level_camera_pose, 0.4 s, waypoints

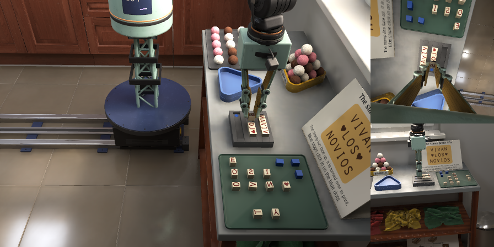R 205 678 802, 0 100 0, -100 0 -1, 19. Base. Camera 751, 1 68 73, 100 -1 0
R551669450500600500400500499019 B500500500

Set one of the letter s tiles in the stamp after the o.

R551673450500600500400500499010
